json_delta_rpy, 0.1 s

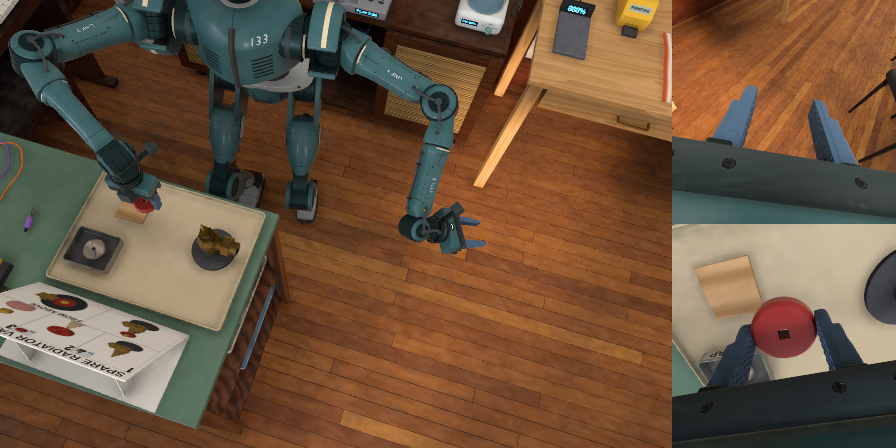R 479 -175 928, 0 -1 -100, 12 99 -1, 56. L 389 676 856, -27 86 -44, 95 30 0, 50. Base. Camera 984 355 2121, -40 -4 -91, -16 99 3

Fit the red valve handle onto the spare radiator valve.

{"right": {"position": {"x": 5.8, "y": 16.6, "z": 13.9}, "rotation": {"roll": -0.4, "pitch": -0.3, "yaw": -0.1}, "grip": 0.43}}
